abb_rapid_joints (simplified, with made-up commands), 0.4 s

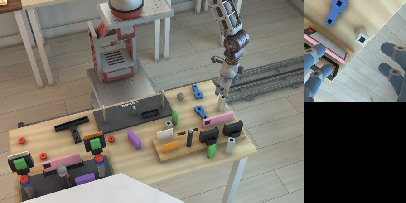R joints -27 54 89 -1 37 -102, 745 277 175, 0 -1 -100, -63 78 -1, 83, tips 18 -52 147, 18 47 147, -18 47 147, -18 -47 147. Torso joints 558. Base. Camera 1684 -419 1311, -63 23 -74, 35 94 0
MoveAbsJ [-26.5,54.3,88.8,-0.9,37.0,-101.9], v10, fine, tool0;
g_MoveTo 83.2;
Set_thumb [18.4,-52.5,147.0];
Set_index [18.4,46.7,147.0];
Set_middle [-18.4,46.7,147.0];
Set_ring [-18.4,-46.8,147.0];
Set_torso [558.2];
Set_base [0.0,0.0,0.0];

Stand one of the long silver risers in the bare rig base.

MoveAbsJ [-28.7,57.6,85.3,-0.6,37.2,-104.3], v100, fine, tool0;
g_MoveTo 54.4;
Set_thumb [18.4,-39.3,147.0];
Set_index [18.4,29.1,147.0];
Set_middle [-18.4,29.1,147.0];
Set_ring [-18.4,-28.6,147.0];
Set_base [0.0,0.1,0.0];
